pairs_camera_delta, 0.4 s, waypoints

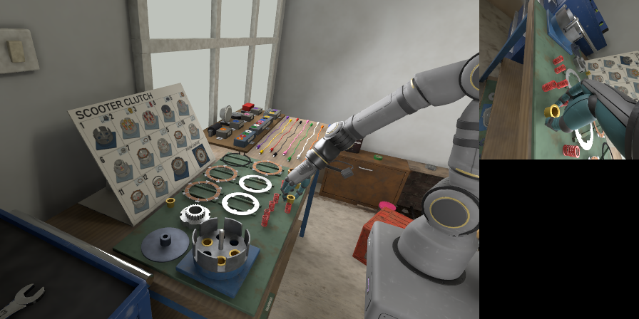R 149 108 766, -15 80 58, -91 12 -39, 13, tips 13 22 105, 13 58 105, 5 37 62. Base. Camera 1279, 7 -89 -45

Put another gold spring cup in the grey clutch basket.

position x=+0 y=+2 z=+1 grip=-13 thumb thumb_x=+0 thumb_y=+7 thumb_z=+0 index index_x=+0 index_y=-6 index_z=+0 middle middle_x=+0 middle_y=+0 middle_z=+0 | base forward=+0 left=+0 turn_left=+0.0
